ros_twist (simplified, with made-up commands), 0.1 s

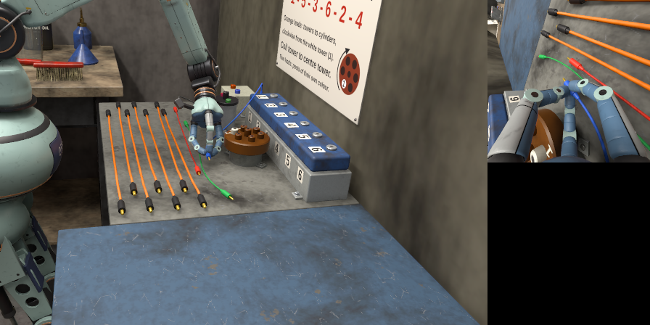R 482 -95 41, -8 -78 -63, 7 62 -78, 5, tips 0 -6 144, 13 1 146, -8 7 146. Base. Camera 192 -1217 552, 30 86 -42, 95 -29 8

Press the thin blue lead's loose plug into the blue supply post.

twist: {linear: {x: 0.001, y: 0.000, z: 0.050}, angular: {x: 0.02, y: -0.19, z: -0.07}}
gripper: {position: 0.000}
thumb: {thumb_x: 0.000, thumb_y: -0.016, thumb_z: 0.002}
index: {index_x: 0.000, index_y: 0.000, index_z: 0.000}
middle: {middle_x: -0.010, middle_y: 0.004, middle_z: 0.000}
cmd_vel: {linear: {x: 0.000, y: 0.000}, angular: {z: 0.00}}
